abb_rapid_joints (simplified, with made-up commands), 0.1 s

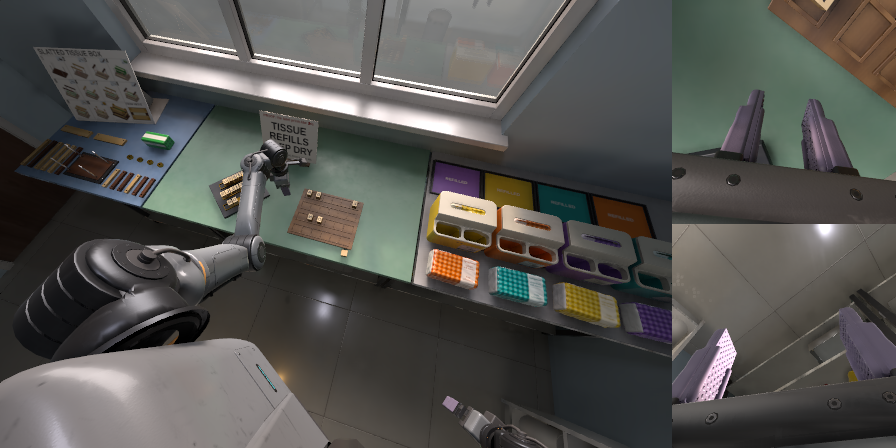R joints 8 71 -40 118 -71 -31 121, 280 -369 887, 0 0 -100, 0 100 0, 94. L joints 16 12 47 75 -47 -96 142, 420 550 865, 0 1 -100, -60 -80 -1, 36. Torso joints 542. Base. Head 45 66. Camera 202 42 1652, 29 29 -91, 71 -71 0
T_ROB_R: MoveAbsJ [8.4,70.8,-40.3,118.0,-70.7,-31.3,120.9], v10, fine, tool0;
T_ROB_R: g_MoveTo 94.0;
T_ROB_L: MoveAbsJ [15.9,11.5,46.9,75.0,-46.9,-95.7,142.0], v10, fine, tool0;
T_ROB_L: g_MoveTo 35.9;
Set_torso [542.2];
Set_base [0.0,0.0,0.0];
Set_head [45.0,66.0];

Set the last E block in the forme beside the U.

T_ROB_R: MoveAbsJ [8.4,70.9,-40.4,118.0,-70.6,-31.3,120.8], v10, fine, tool0;
T_ROB_L: MoveAbsJ [17.0,9.2,40.0,75.5,-45.3,-95.7,142.5], v400, fine, tool0;
Set_base [0.0,-0.1,0.0];
Set_head [44.9,66.0];
